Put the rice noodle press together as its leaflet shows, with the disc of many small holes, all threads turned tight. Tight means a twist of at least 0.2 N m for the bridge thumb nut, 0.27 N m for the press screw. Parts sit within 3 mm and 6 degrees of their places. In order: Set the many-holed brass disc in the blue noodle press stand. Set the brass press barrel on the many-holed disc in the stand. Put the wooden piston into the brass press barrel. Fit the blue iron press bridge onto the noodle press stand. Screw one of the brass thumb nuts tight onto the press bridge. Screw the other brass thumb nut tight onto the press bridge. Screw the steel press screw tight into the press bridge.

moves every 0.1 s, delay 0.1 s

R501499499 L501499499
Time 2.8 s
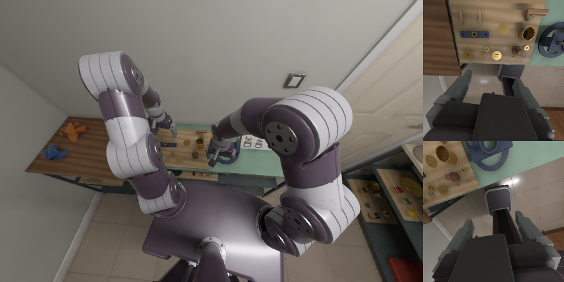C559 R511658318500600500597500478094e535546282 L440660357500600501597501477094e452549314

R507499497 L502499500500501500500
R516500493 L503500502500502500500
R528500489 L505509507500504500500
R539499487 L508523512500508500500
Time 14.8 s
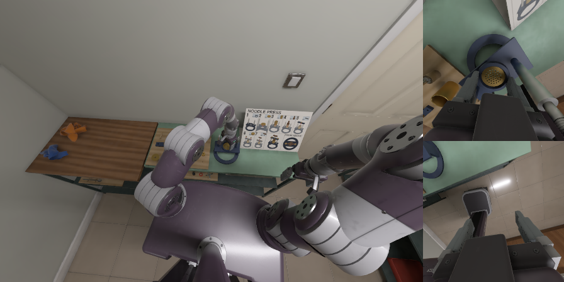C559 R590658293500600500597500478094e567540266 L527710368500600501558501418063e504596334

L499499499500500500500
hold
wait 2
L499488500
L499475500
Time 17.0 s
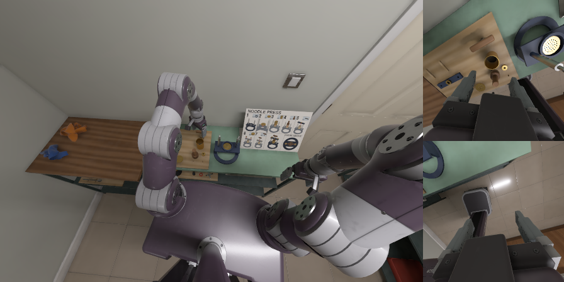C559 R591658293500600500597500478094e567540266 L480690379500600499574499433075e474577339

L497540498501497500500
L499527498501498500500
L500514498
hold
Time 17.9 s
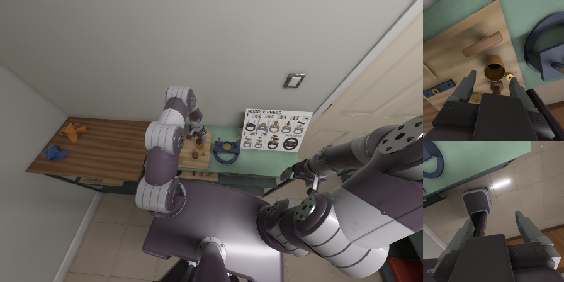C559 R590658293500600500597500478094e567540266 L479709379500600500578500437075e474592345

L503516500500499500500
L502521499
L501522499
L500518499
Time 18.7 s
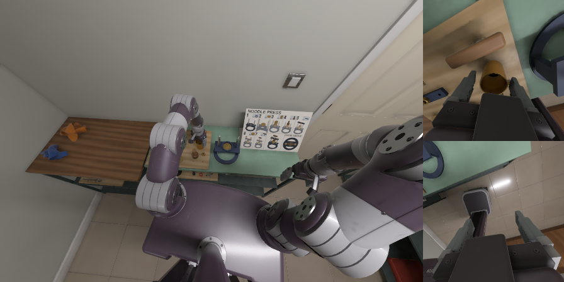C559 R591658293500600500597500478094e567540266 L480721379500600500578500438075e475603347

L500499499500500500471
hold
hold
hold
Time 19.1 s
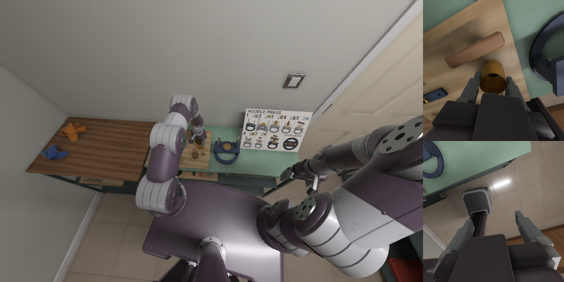C559 R590658293500600500597500478094e567540266 L480721379500600500578500438055e475603347

hold
hold
L499489500
L500477499500501500500
L502463497500502500500
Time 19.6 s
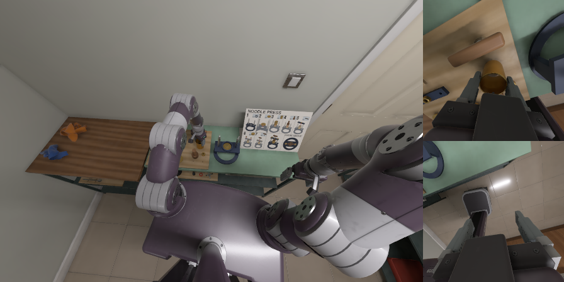C559 R591658293500600500597500478094e567540265 L480718379500600500578500437055e474601346

L505453494500503500500
L508449491500503500500
L512450488500503500500
L515451485500503500500
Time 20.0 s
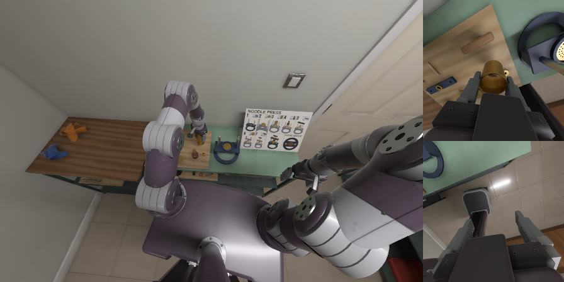C559 R590658293500600500597500478094e567540266 L482699377500600501575501434055e475585342

L516452483499503500500
L518454481499504500500
L520455480500504499500
L521456478499503499500
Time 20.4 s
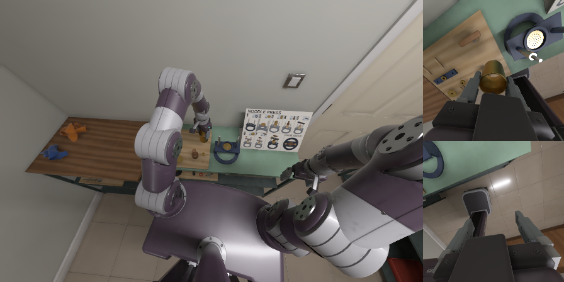C559 R590658293500600500597500478094e567540266 L490679369500600501572501431055e478568331

L523457478499503500500
L526458480499503500500
L529461483499503500500
L535466490500504500500
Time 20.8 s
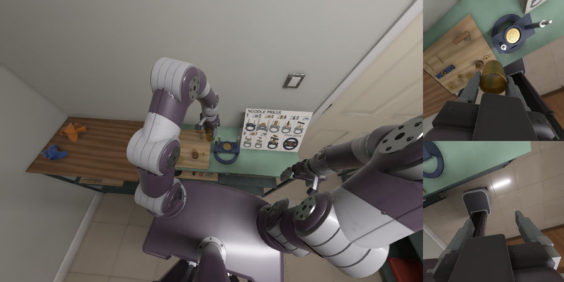C559 R590658293500600500597500478094e567540266 L500662361500600500569500428055e481555319

L540473499500504500500
L542488509500503499500
L540504517500503499500
L533523517500503499500
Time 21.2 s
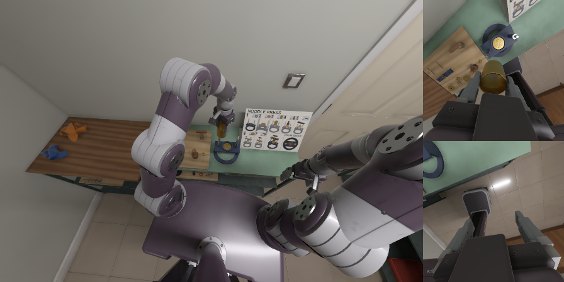C559 R590658293500600500597500478094e567540266 L517654362500600500565500424055e487553315

L525537513500503499500
L515545507501503499500
L508547504501503499500
L504547501501503499500
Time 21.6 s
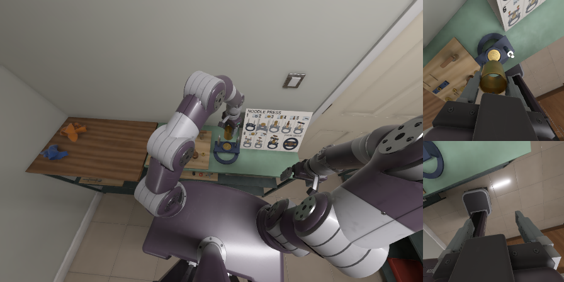C559 R590658293500600500597500478094e567540265 L526671367500600500562500421055e496566323

L501544500501503500500
L499534499501503500500
L499523499
L499511499
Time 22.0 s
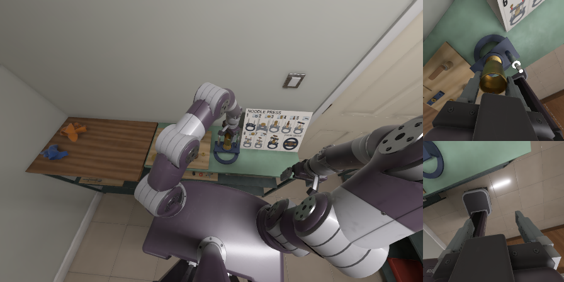C559 R590658293500600500597500478094e567540265 L527688368500600500559500419055e501578329

L499502499
hold
hold
L499507499
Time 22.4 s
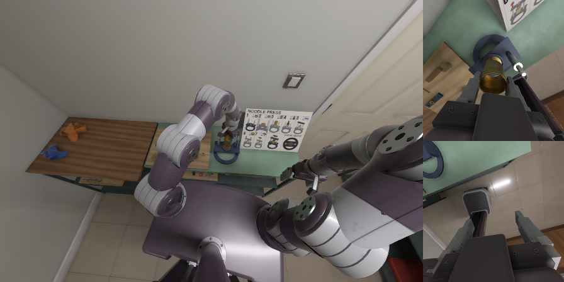C559 R590658293500600500597500478094e567540266 L527690368500600500558500419055e502581330

L499516499499500500500
L498517499
L498513499
L499511499501500500500
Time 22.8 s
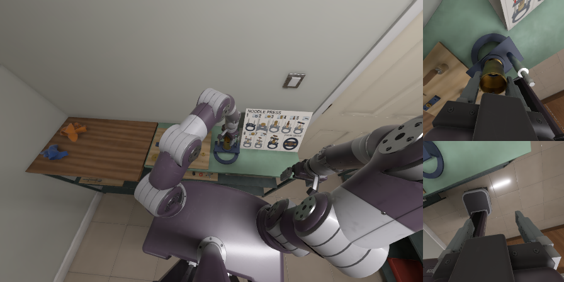C559 R590658293500600500597500478094e567540265 L527696368500600499558500419055e502585331

L499510498
hold
L499500499
hold
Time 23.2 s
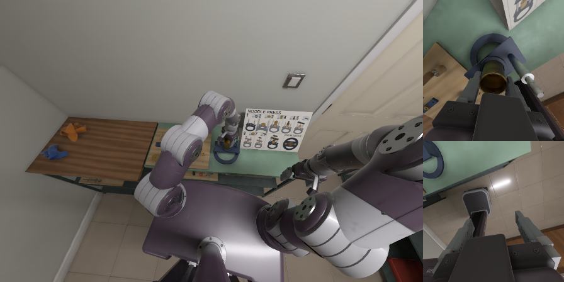C559 R590658293500600500597500478094e567540266 L527700368500600500558500419055e503588332

hold
L499500500500500500511
hold
hold
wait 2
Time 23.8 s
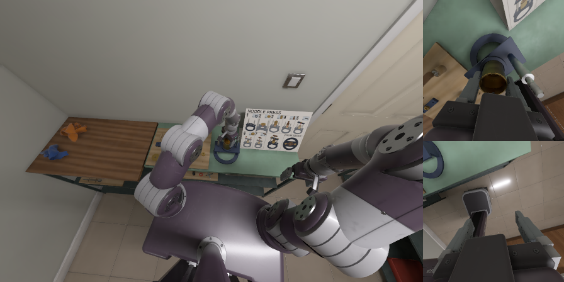C559 R590658293500600500597500478094e567540266 L527700368500600500558500419067e503589332

hold
L499493498
L499483498
L499471499
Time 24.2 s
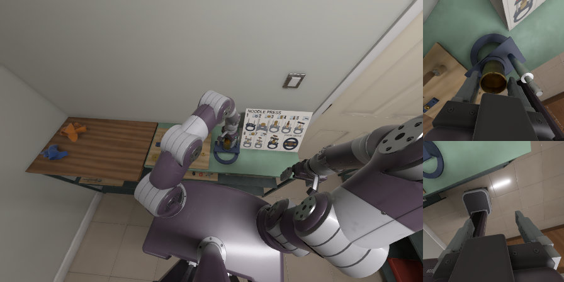C559 R590658293500600500597500478094e567540266 L527698368500600500558500419066e503588332

L498460498
L493454495
L487452491
L479459484
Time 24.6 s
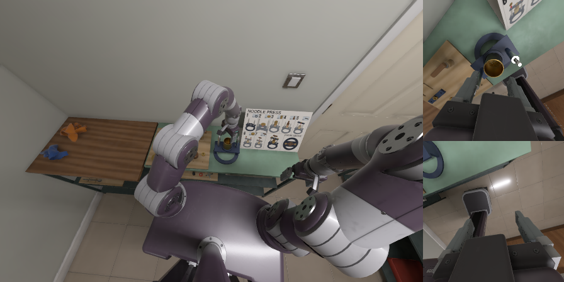C559 R590658293500600500597500478094e567540266 L525682366500600501558500419066e500576328

L469469476
L461483473
L457498475
L456511481499500500482
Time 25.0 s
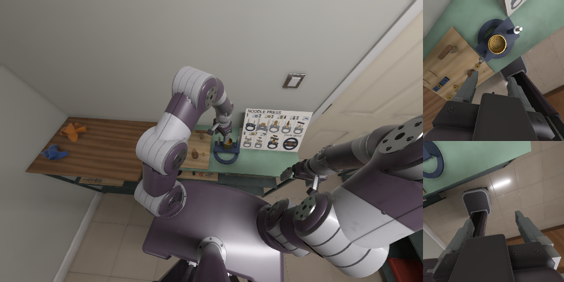C559 R590658293500600500597500478094e567540266 L512671357500600501558500419066e491561320

L456521489
L457529496
L459533502
Re500501500 L462534506e485522527
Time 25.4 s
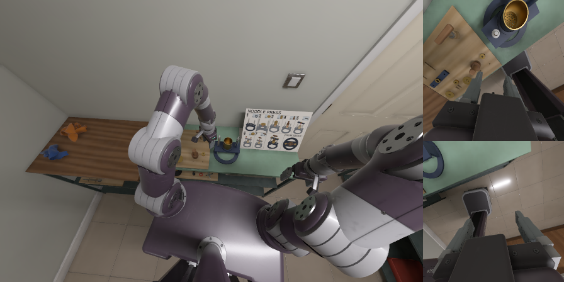C559 R591658293500600500597500478094e567540266 L494681354501600500558499419048e483562323

L463535508
L465535509
L466534509
L471528507
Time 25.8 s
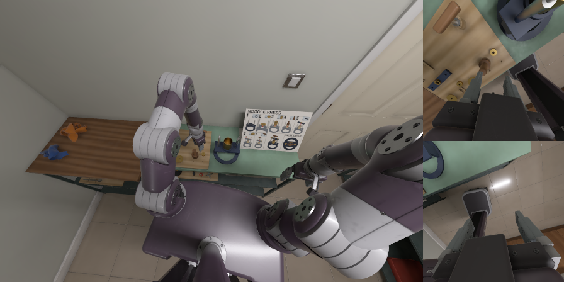C559 R591658293500600500597500478094e567541266 L479697357501600499558499419048e476573334

L479520505
L487512503
L494505501
hold
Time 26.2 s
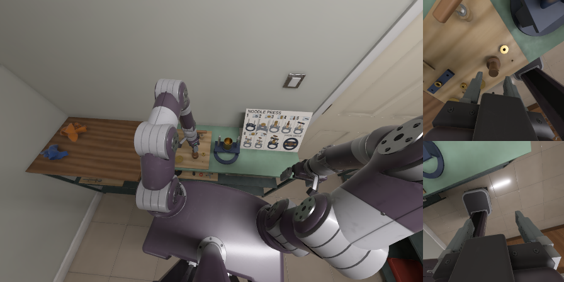C559 R591658293500600500597500478094e567541266 L472705360500600499558499419048e470581339

hold
hold
hold
L500507499
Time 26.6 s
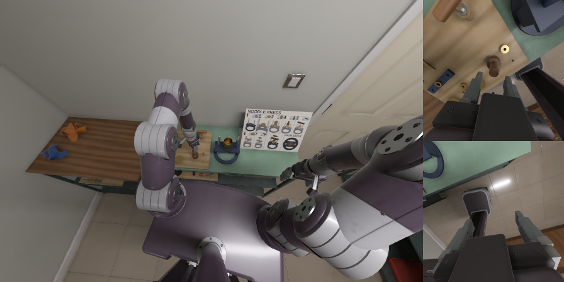C559 R591658293500600500597500478094e567541266 L471705360500600500558500419048e469581339

L501514499
L501517500
L500518499
L499515499
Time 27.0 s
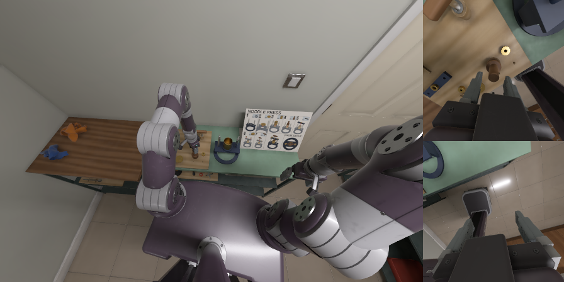C559 R591658293500600500597500478094e567541266 L472711360500600499558500419048e470586341

L499510499
L500504499
hold
hold
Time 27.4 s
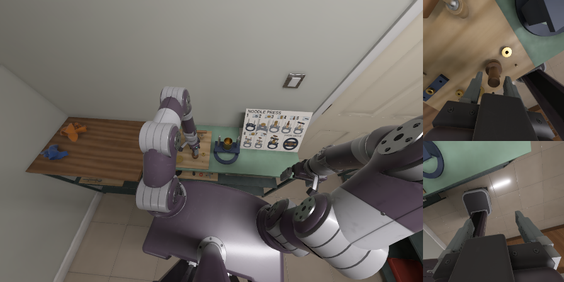C559 R591658293500600500597500478094e567541266 L472715360500600500558500419048e470591342

L499499499500500500468
hold
hold
hold
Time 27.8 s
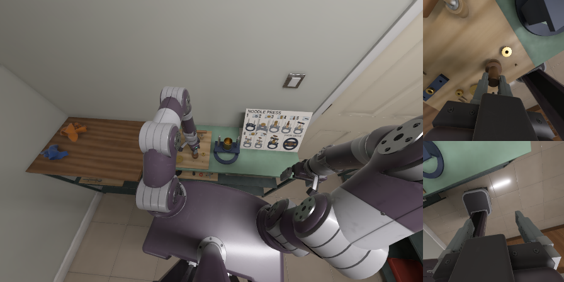C559 R591658293500600500597500478094e567541266 L472715360500600500558500419025e470590342

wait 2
L500489499
L501476500
L503463500
L505454500
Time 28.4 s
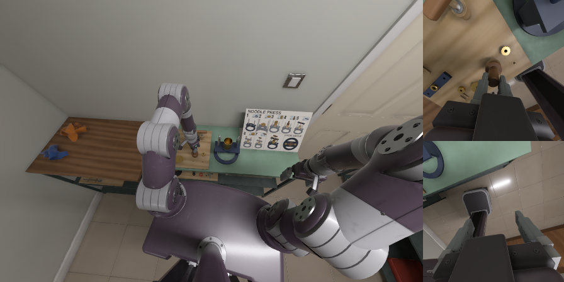C559 R591658293500600500597500478094e567541265 L472708360500600500558500419025e470586341

L509450501
L514449502
L519451503
L524453503
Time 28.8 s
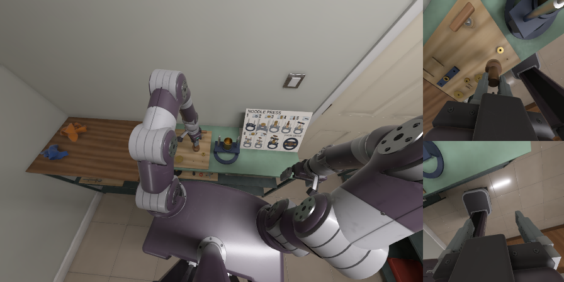C559 R591658293500600500597500478094e567541266 L477687361500600500558500419025e472569332

L529456503
L532458504
L536461505
L539464505
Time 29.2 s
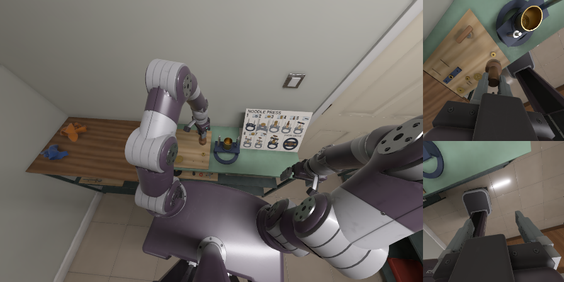C559 R591658293500600500597500478094e567541266 L489669362499600500558500419025e476558322

L542467505
L544470505
L547476506
L548484506
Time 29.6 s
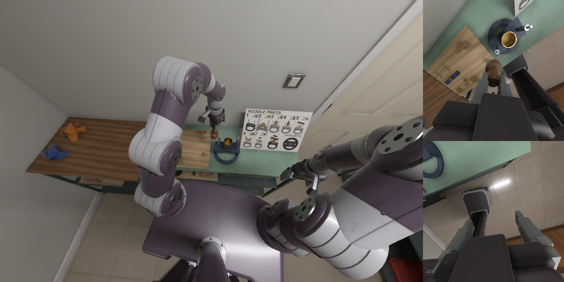C559 R591658293500600500597500478094e567541266 L507655365499600500558500419025e483554317

L543500505
L537515504
L526530503
L515539501
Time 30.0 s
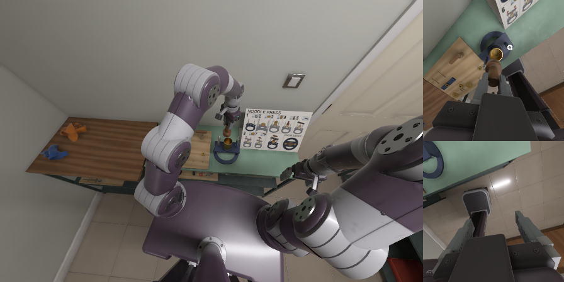C559 R590658293500600500597500478094e567541266 L525657367499600499558500419025e493560320

L506535500
L501525499
L500513499
hold
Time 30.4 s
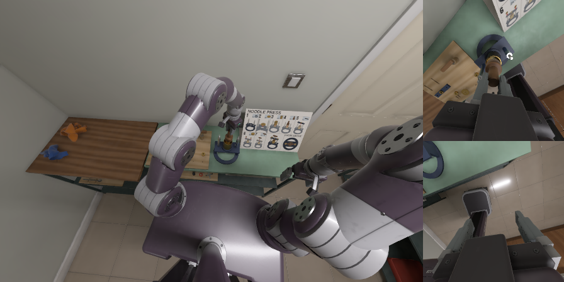C559 R590658293500600500597500478094e567541265 L527671368500600499558500419025e498568324

L499499499
hold
L499500499
L498506499501500500500
L498511498
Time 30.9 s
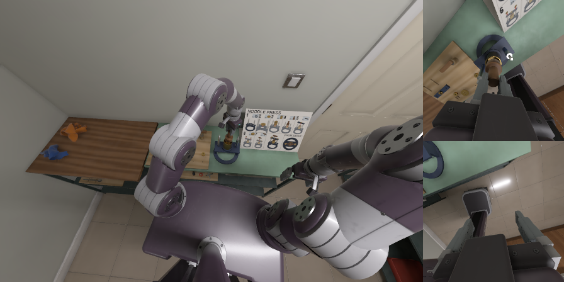C559 R590658293500600500597500478094e567541266 L527671368500600500558500419025e498569325

L498512498501500501500
L499511499
L499511499
L498513499
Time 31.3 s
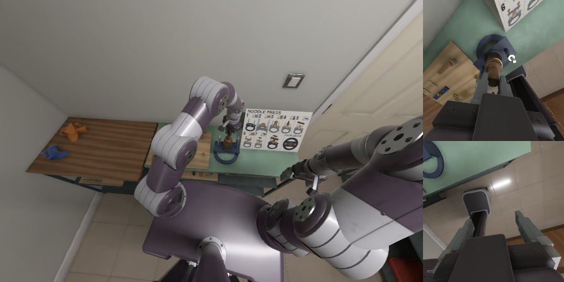C559 R590658293500600500597500478094e567541266 L527677368499600501558501419025e499572326

L498520499
L499527499
L499527500
L499523500
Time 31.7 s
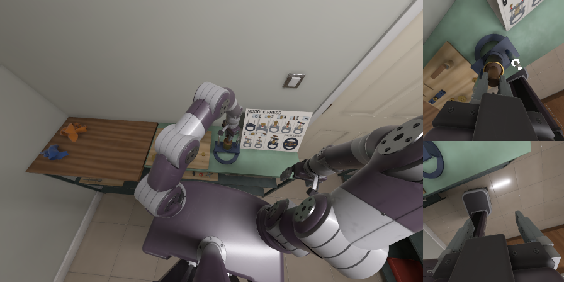C559 R590658293500600500597500478094e567541266 L527687368499600501558501419025e501577328

L499517499
L499511499
L499505499
hold
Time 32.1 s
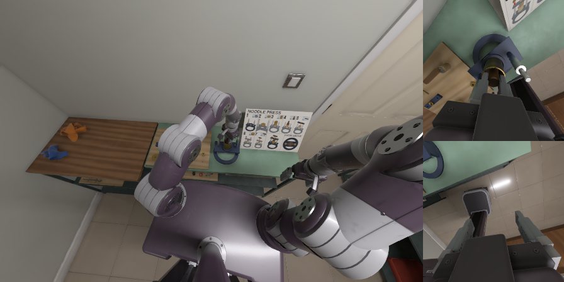C559 R590658293500600500597500478094e567541266 L527694368499600501558501419025e502583330

hold
hold
L498500499500500500513
hold
hold
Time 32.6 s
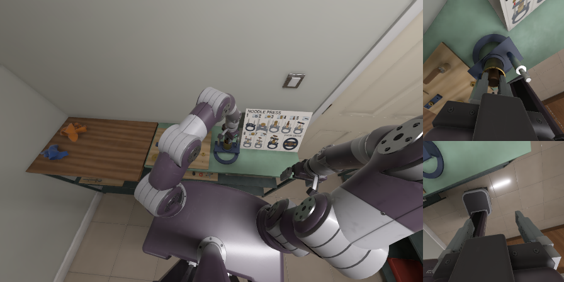C559 R590658293500600500597500478094e567541266 L527694368499600501558501419025e502584331

L499500499
L499494499
L499483499
L497470498500501500500
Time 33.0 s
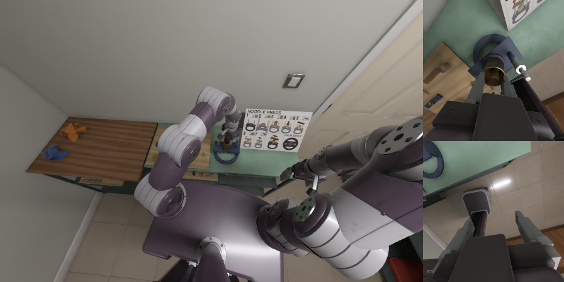C559 R590658293500600500597500478094e567541266 L527692368499600501558501419038e502583330

L494459496500504499500
L484457491500507500500
L472464484500508500500
L461477480499507500500
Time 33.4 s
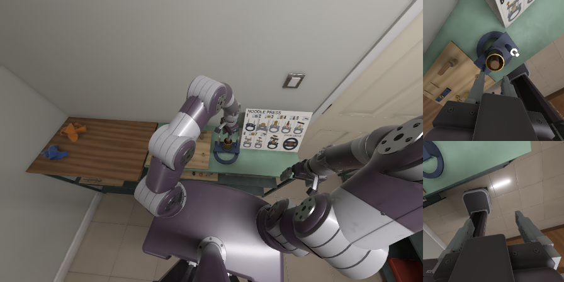C559 R590658293500600500597500478094e567541266 L522676365500600502552502415038e498571325

L454491480499507500500
L451503485499507501500
L450512492499508501500
L450518500499508501500
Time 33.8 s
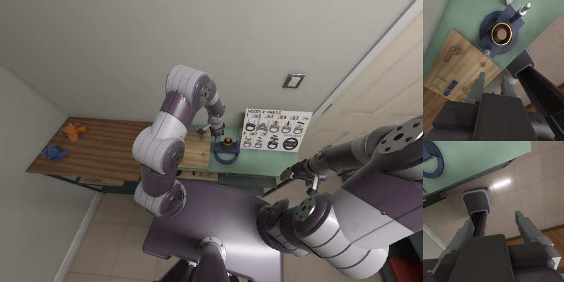C559 R591658293500600500597500478094e567541266 L504674358500600501543501410038e487561321

L451521506500507500500
L453523509500507500500
L453524511500508501500
L454524513500508501514
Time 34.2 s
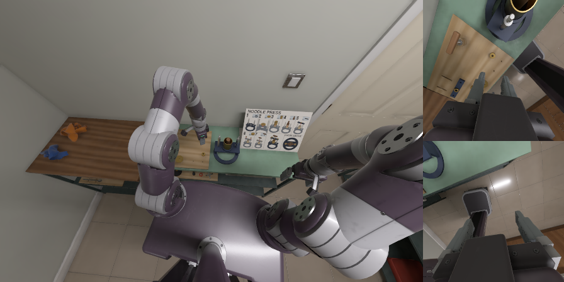C559 R591658293500600500597500478094e567541266 L483684361501600500533500405038e477565328

L454525513501507501500
L454525513501507500500
L455524513501508500500
L455524513501508501500
